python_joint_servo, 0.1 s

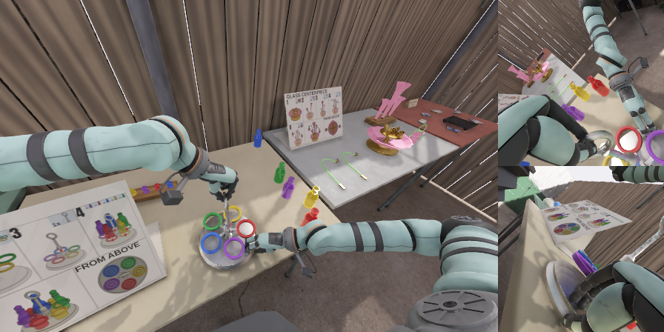R joints 27 73 -61 128 53 -6 -2, 335 -128 23, 19 42 -89, 36 81 46, 14, tips 13 27 104, 20 53 106, 5 53 105. L joints 99 43 -73 110 112 -61 19, 401 -64 233, 0 0 -100, -8 100 0, 0, tips 14 -33 104, 15 -42 105, 5 -38 53. Torso joints 222. Base. Head -18 35. Camera 153 -29 571, 69 -25 -68, -31 -95 5
right.servo_j([0.465, 1.269, -1.061, 2.235, 0.925, -0.105, -0.039])
right.gripper.move(0.014)
right.move_thumb(0.013, 0.027, 0.104)
right.move_index(0.020, 0.053, 0.106)
right.move_middle(0.005, 0.053, 0.105)
left.servo_j([1.722, 0.749, -1.272, 1.914, 1.955, -1.063, 0.332])
left.gripper.move(0.000)
left.move_thumb(0.014, -0.033, 0.104)
left.move_index(0.015, -0.042, 0.105)
left.move_middle(0.005, -0.038, 0.053)
torso.move(0.222)
base.move(0.000, 0.000, 0.000)
head.move(-0.315, 0.606)

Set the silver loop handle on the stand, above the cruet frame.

right.servo_j([0.466, 1.246, -1.071, 2.213, 0.924, -0.132, -0.038])
right.gripper.move(0.012)
right.move_thumb(0.013, 0.026, 0.104)
right.move_index(0.020, 0.051, 0.106)
right.move_middle(0.005, 0.050, 0.107)
left.servo_j([1.723, 0.750, -1.269, 1.908, 1.962, -1.067, 0.325])
left.move_thumb(0.015, -0.042, 0.100)
left.move_index(0.016, -0.032, 0.101)
torso.move(0.221)
